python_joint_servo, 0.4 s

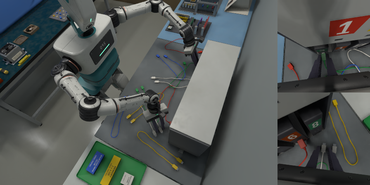R joints 101 24 -122 86 82 -67 104, 571 -196 18, 26 -22 -94, -64 -77 0, 30. L joints 88 53 -96 86 75 -62 37, 619 329 61, 42 0 -91, 0 -100 0, 16. Torso joints 321. Base. Camera 712 -481 968, -33 41 -85, 88 46 -13
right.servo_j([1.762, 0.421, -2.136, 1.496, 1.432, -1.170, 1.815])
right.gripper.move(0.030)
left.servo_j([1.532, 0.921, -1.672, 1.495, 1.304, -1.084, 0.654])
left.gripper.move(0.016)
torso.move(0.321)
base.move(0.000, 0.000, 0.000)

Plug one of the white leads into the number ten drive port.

right.servo_j([1.750, 0.413, -2.135, 1.475, 1.434, -1.165, 1.804])
right.gripper.move(0.003)
left.servo_j([1.508, 0.886, -1.664, 1.429, 1.263, -1.016, 0.649])
left.gripper.move(0.000)
